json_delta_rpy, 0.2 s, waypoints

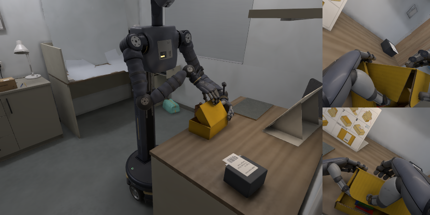R 461 39 980, 18 21 -96, 98 3 19, 53, tips 15 12 124, 21 80 125, 4 81 125, -13 81 122, -28 83 109. L 499 83 907, -4 -98 -17, -100 3 6, 96, tips 15 10 123, 21 -106 124, 4 -106 125, -12 -107 121, -28 -105 102. Base. Camera 1002 -909 1442, -64 63 -43, 70 71 -1

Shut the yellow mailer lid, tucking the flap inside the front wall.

{"right": {"position": {"x": 11.9, "y": -0.2, "z": -10.8}, "rotation": {"roll": 0.1, "pitch": 3.6, "yaw": 0.0}, "grip": 0.54, "thumb": {"thumb_x": -0.3, "thumb_y": 0.9, "thumb_z": 1.0}, "middle": {"middle_x": 0.8, "middle_y": -0.2, "middle_z": 0.0}, "ring": {"ring_x": 0.2, "ring_y": -0.5, "ring_z": -0.1}}, "left": {"position": {"x": 0.9, "y": -0.1, "z": -0.6}, "rotation": {"roll": 0.0, "pitch": 0.2, "yaw": 0.0}, "grip": 0.99, "thumb": {"thumb_x": 1.2, "thumb_y": -1.4, "thumb_z": 0.5}, "index": {"index_x": 0.1, "index_y": -0.3, "index_z": 0.3}, "middle": {"middle_x": -0.2, "middle_y": 0.1, "middle_z": -0.4}, "ring": {"ring_x": -0.1, "ring_y": 0.0, "ring_z": 0.0}, "little": {"little_x": 0.0, "little_y": 1.1, "little_z": 1.1}}, "base": {"forward": 0.1, "left": 0.0, "turn_left": 0.0}}
